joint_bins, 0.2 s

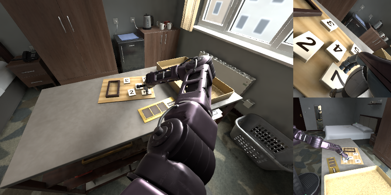R joints 38 93 -72 90 47 -39 79, 369 -584 844, 0 -1 -100, 64 -77 0, 44, tips 13 11 104, 20 68 106, 5 68 105, -8 34 52, -17 33 47. Torso joints 657. Base. Head -61 46. Camera 88 -75 1380, 33 -61 -72, -88 -48 0

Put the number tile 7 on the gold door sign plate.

129 130 129 130 130 126 126 93 128 128 128 128 128 128 128 128 128 128 128 127 127 128 127 128 128 128 128 128 128
